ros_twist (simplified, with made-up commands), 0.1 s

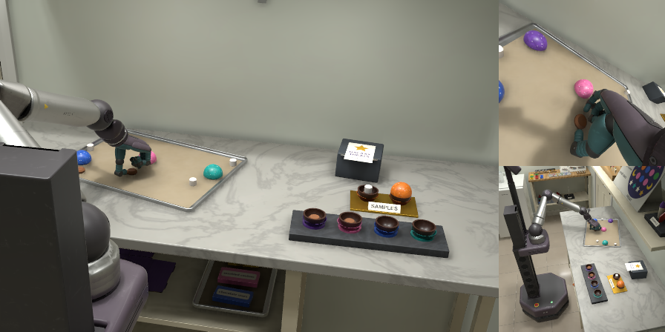R 611 92 7, 0 0 -100, 87 -49 0, 23, tips 16 20 107, 16 74 108, 6 44 74, -10 40 66, -21 39 60. Base. Camera -783 -416 763, 89 12 -45, 15 -99 4

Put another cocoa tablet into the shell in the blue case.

twist: {linear: {x: -0.002, y: -0.004, z: -0.011}, angular: {x: 0.00, y: 0.00, z: 0.00}}
gripper: {position: 0.023}
thumb: {thumb_x: 0.000, thumb_y: 0.000, thumb_z: 0.000}
index: {index_x: 0.000, index_y: 0.000, index_z: 0.000}
middle: {middle_x: 0.000, middle_y: 0.000, middle_z: 0.000}
ring: {ring_x: 0.000, ring_y: 0.000, ring_z: 0.000}
little: {little_x: 0.000, little_y: 0.000, little_z: 0.000}
cmd_vel: {linear: {x: 0.000, y: 0.000}, angular: {z: 0.00}}
